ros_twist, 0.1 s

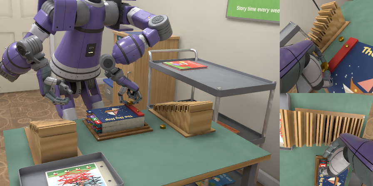R 365 -309 181, 64 65 -42, -30 -30 -91, 28, tips 15 26 125, 21 68 126, 4 69 125, -12 69 121. L 355 11 76, 0 0 -100, -57 -82 -1, 11, tips 17 -29 107, 18 -64 107, 7 -45 63, -10 -43 55. Base. Camera 1293 -787 538, -70 64 -31, 66 75 4

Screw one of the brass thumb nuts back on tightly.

right_twist: {linear: {x: 0.000, y: 0.000, z: 0.000}, angular: {x: 0.00, y: 0.00, z: 0.00}}
right_gripper: {position: 0.028}
right_thumb: {thumb_x: 0.000, thumb_y: 0.000, thumb_z: 0.000}
right_index: {index_x: 0.000, index_y: 0.000, index_z: 0.000}
right_middle: {middle_x: 0.000, middle_y: 0.000, middle_z: 0.000}
right_ring: {ring_x: 0.000, ring_y: 0.000, ring_z: 0.000}
left_twist: {linear: {x: 0.010, y: 0.005, z: -0.004}, angular: {x: 0.03, y: -0.03, z: -2.07}}
left_gripper: {position: 0.000}
left_thumb: {thumb_x: 0.000, thumb_y: 0.000, thumb_z: 0.000}
left_index: {index_x: 0.000, index_y: 0.000, index_z: 0.000}
left_middle: {middle_x: 0.000, middle_y: 0.000, middle_z: 0.000}
left_ring: {ring_x: 0.000, ring_y: 0.000, ring_z: 0.000}
cmd_vel: {linear: {x: 0.000, y: 0.000}, angular: {z: 0.00}}
